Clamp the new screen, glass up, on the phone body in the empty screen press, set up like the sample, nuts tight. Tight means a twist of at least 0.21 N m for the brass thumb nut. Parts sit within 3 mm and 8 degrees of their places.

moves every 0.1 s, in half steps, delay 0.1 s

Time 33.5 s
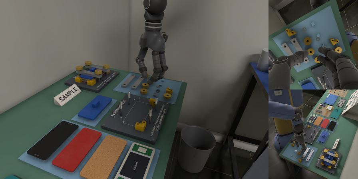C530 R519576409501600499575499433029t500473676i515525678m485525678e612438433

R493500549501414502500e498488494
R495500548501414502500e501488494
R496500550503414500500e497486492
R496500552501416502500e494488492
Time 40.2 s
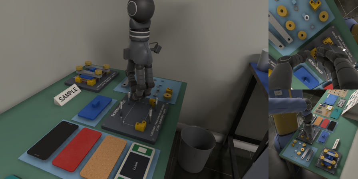C530 R507578379500600498547498412018t500479676i515520678m485520678e591451434

R498508497
R499508496
R500508497
R500506497
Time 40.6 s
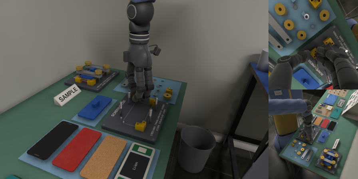C530 R507580379500600498547498412018t500479676i515520678m485520678e590453435

R499506498
R499504498
Rt500511496i500491497m500490496
Rt500512496i500490497m500489496
Rt500514495i500489496m500488496
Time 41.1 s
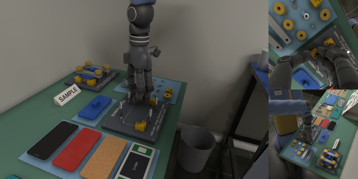C530 R507581380500600498547498412018t500480676i515520678m485520678e590454435

Rt500515495i500488496m500487496
R500502497t500509497i500493498m500492498
Rt500501500i500499500m500499500
Rt500499500i500501500m500501500
Rt500497500i500503500m500503500
R500498497t500496500i500504500m500504500
R500488497
R506474501500492500500t500497500
R515466507503474500500
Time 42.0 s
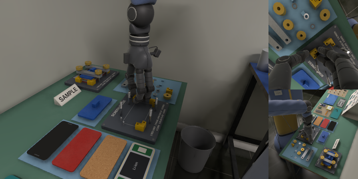C530 R507580380500600498548498412027t500475677i515525678m485525678e591453435

R528464515503452500500e538464498
R545474522500430500500e553466502
R555484529500414500500e563474506
R559494531500410500500e565482508
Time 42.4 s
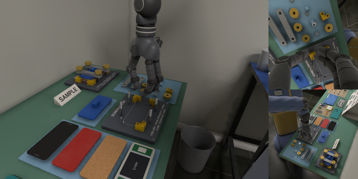C530 R513574383500600499573499432029t500474677i515525678m485525678e598447434

R558498530502410499500e562486508
R558500530502410499500e566490510
R558502530501410502500e565494505
R555502529501416502500e568492506
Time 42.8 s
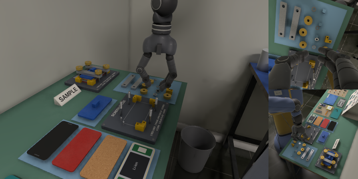C530 R527574391500600500600500501029t500474677i515525678m485525678e616442436

R553504526500424500500
R543510523502446499500
R529514516502472499500
R515510507
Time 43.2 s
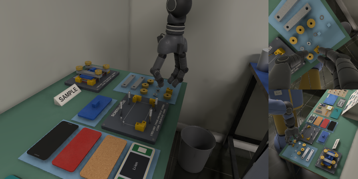C530 R537576396500600501590500545029t500474677i515525678m485525678e625442437

R503502500500498500500
hold
hold
R500504497
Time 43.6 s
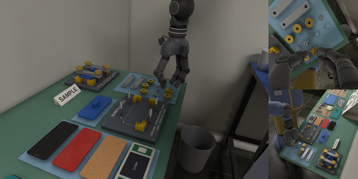C530 R539577397500600501587500549029t500474677i515525678m485525678e627443437

R500514497
R499520498
R499520498
R500516497
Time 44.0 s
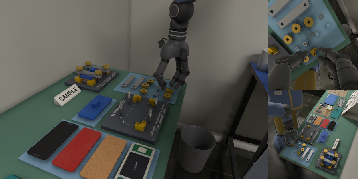C530 R539581398500600500587500548029t500474677i515525678m485525678e625446439

R500512497
hold
hold
hold
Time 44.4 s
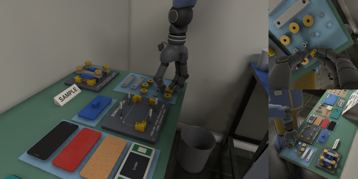C530 R539583397500600501587500548029t500474677i515525678m485525678e625448439

Rt500506500i500494500m500495500
hold
Rm500495500
Rt500501500m500499500
Rt500506497i500496498m500496498
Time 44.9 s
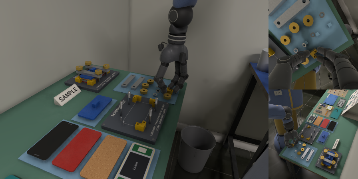C530 R539583397500600501587500548021t500478677i515521679m485522679e625448439

Rt500512496i500492497m500491497
Rt500516494i500488496m500488496
Ri500489496
R498492497m500488496
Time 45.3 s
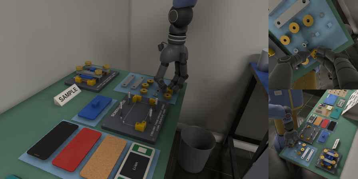C530 R539583397500600501587500548018t500480676i515520678m485521678e625448439

R497482495i500489496
R492468489e497478490
R483458480
R469456463500502500500
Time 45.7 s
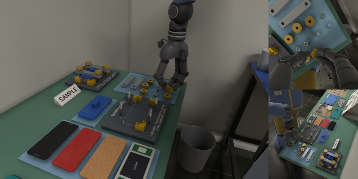C530 R537578396500600501587500548018t500480676i515519678m485521678e624443437

R453462445
R438468431502504499500e419476479
R426474417500504500500e401478472
R418474406500504500500e394482468
